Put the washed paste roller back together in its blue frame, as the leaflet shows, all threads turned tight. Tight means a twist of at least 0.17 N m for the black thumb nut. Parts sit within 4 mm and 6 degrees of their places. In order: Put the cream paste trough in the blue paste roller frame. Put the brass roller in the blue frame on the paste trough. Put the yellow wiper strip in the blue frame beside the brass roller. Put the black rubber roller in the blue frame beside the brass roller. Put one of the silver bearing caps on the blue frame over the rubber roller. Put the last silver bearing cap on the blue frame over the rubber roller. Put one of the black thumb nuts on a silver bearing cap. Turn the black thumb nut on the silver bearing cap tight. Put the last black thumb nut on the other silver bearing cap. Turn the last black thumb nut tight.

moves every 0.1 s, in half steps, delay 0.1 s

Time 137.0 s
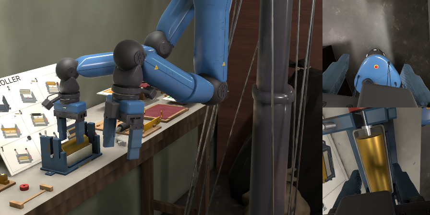C516 R429635641500600500588500453058e499567678 L477609541489599492438500578094e535583598

R560444551
R573452565
R577468574
R578484581
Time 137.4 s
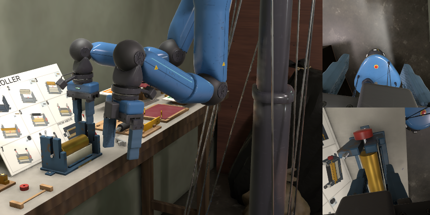C516 R440623651499600499588501453036e512575686 L477610541489599492438500578094e535583598

R573498585501500497500
R569510591
R567514595
R565512595
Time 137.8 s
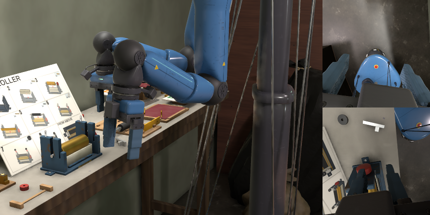C516 R456621670499600499588500453036e529582697 L477609541489599492438500578094e535583598

R564510594
R564510594
R563514596
R562520594
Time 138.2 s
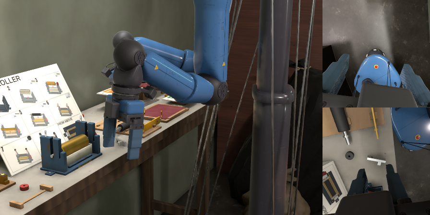C516 R470623691500600499588500453036e547583703 L477609542489599492438500578094e535583598

R560532589
R555546584
R543548568
R528540546502498499500
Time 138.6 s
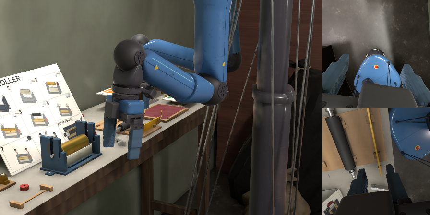C516 R483630710500600499588500453036e562582701 L477609541489599492438500578094e535583598

R515528526
R505512511
hold
hold
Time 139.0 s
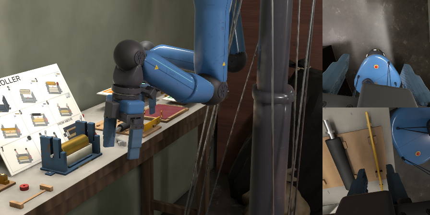C516 R487636717500600499589500454036e564581698 L477609541489599492438500578094e535583598

hold
R502508499
R500518500500502500500
R500528500
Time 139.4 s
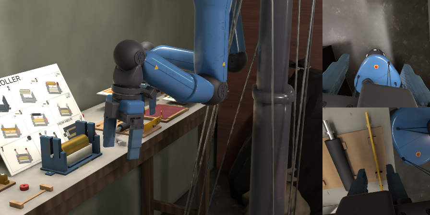C516 R487637717500600500589500454036e565581698 L477609541489599492438500578094e535583598

R500534500
R500534500
R500532500
R502526499
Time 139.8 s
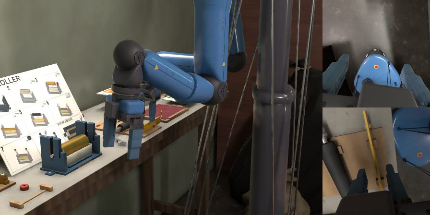C516 R487645717500600500588499453036e564581698 L477609541489599492438500578094e535583598

R502516499
R500506500
R500502500
hold
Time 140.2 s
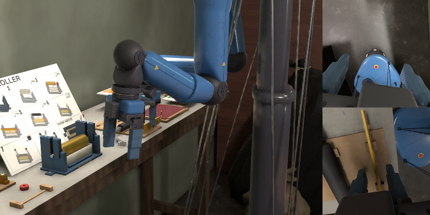C516 R487648717500600500588500453036e564581698 L477609541489599492438500578094e535583598

hold
R500498500502500499464
hold
R500500500
hold
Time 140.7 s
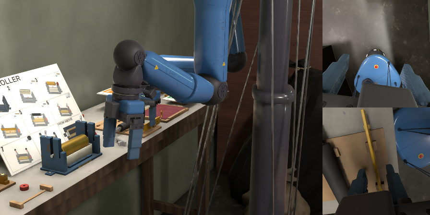C516 R487648717500600500588500453029e564581698 L477609541489599492438500578094e535583598

hold
hold
R500498500
R500492500
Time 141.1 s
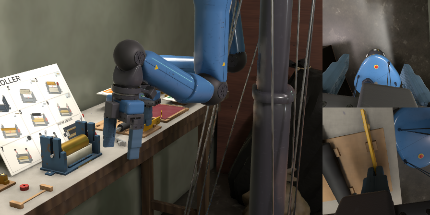C516 R487648717500600500588500453003e564581698 L477609541489599492438500578094e535583598

R500482500
R497464495
R492448484
R478432462
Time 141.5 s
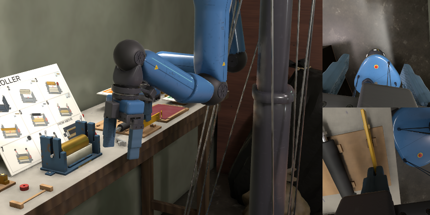C516 R486642716500600500588500453003e565581699 L477609542489599492438500578094e535583598

R465424439498500501500
R454430422
R446444408
R440460400
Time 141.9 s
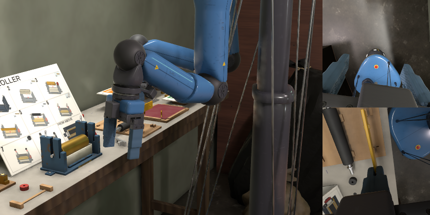C516 R478627702500600501588500453003e559582703 L477609542489599492438500578094e535583598

R438472397497500499500
R436482393
R435490391
R435496391
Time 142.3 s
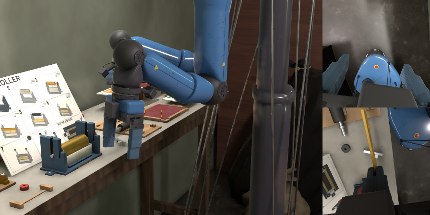C516 R465621679500600500588500453003e541583702 L477609542489599492438500578094e535583598

R437502390
R438506392
R434512394
R432520397
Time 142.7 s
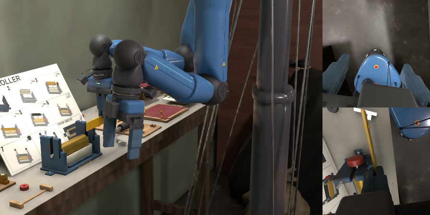C516 R452622655501600500588499453003e523580692 L477609541489599492438500578094e535583598

R434524407
R445522431
R462520456
R481512478
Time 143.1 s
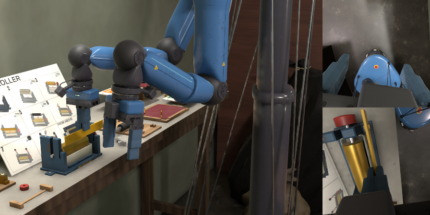C516 R439627637501600500588499453003e508572680 L476610541489599492438500578094e535583598

hold
hold
hold
R496502502
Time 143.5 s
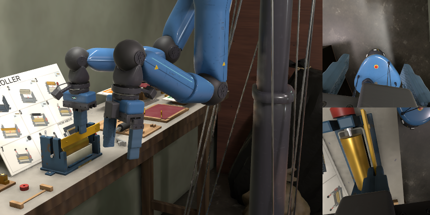C516 R437628636500600499588499453003e505570678 L477609542489599492438500578094e535583598

R493504503
R491508504
R489510505
R491510504
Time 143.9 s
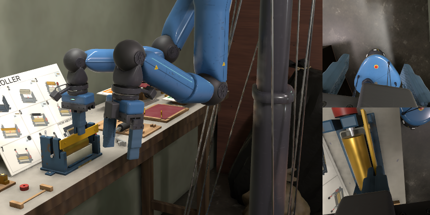C516 R436630637501600499588499453003e505570678 L477610541489599492438500578094e535583598

R495512503501498502500
R498514501
R500516500
R500516500
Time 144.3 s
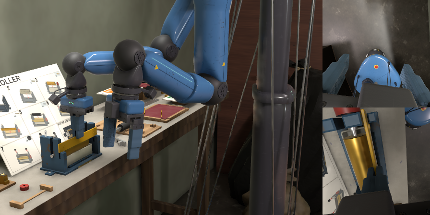C516 R435633637500600500589500454003e504569678 L477609541489599492438500578094e535583598

R500514500
R500514500
R500514500
R501512502
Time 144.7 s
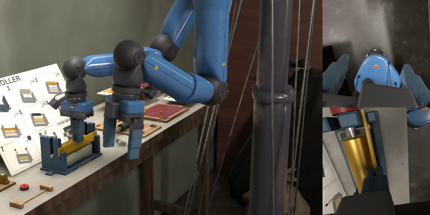C516 R435636637500600500589500454003e503569678 L477609541489599492438500578094e535583598

R500506500
hold
hold
R500504500497500499510
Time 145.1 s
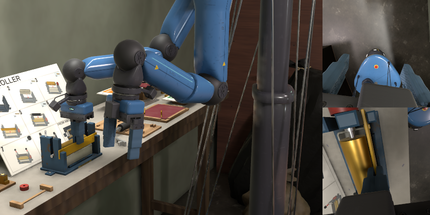C516 R435637637500600501589500454003e503569677 L477609541489599492438500578094e535583598

R500504500498500501509
R500502500498500501500
R500502500
R497500504
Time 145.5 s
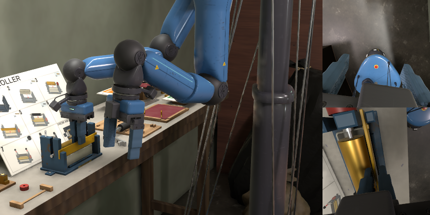C516 R435637637500600500589500454012e503569677 L477609541489599492438500578094e535583598

R497490504
R499474503
R502452504
R506434513500500500540
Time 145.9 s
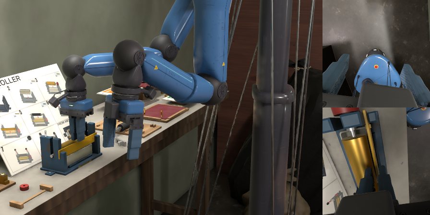C516 R435633637500600499589500454012e503569678 L476610541489599492438500578094e535583598

R514430535500500500540
R525438561500500500540
R531454585502500499540
R534468601502500499532
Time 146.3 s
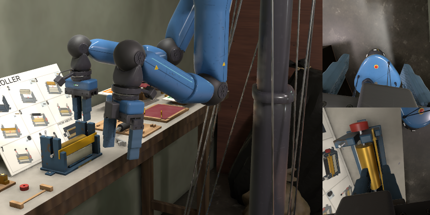C516 R438619647499600499589500454032e508573683 L477610541489599492438500578094e535583598

R535482607
R538496608
R542506608
R544510607
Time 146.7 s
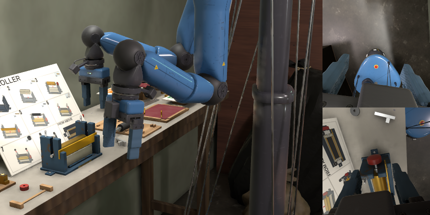C516 R446616671499600499589500454056e518579693 L477609542489599492438500578094e535583598

R546514607
R545518605
R545526605
R546532602
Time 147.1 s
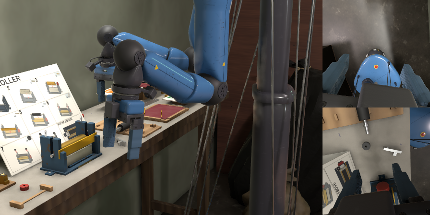C516 R456619694499600499589500454056e531582701 L477609541489599492438500578094e535583598

R544540599
R541550596
R537560589
R532566578
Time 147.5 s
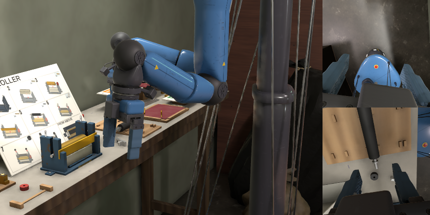C516 R465629715499600499589500454056e542583703 L477609541489599492438500578094e535583598

R523556558502500499500
R513540538
R507522519
hold
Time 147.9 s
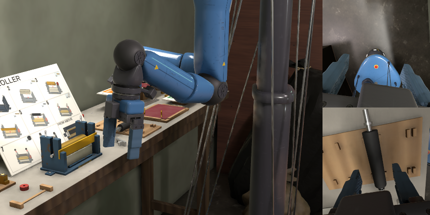C516 R469640726500600499589500454056e546583703 L477609542489599492438500578094e535583598

hold
hold
R500508500
R500516500
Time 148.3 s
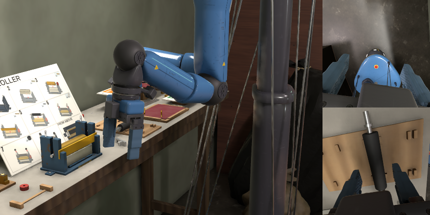C516 R469640726500600500589500454056e546583703 L477609541489599492438500578094e535583598

R500526500
R500534500
R500536500500502500500
R500532500
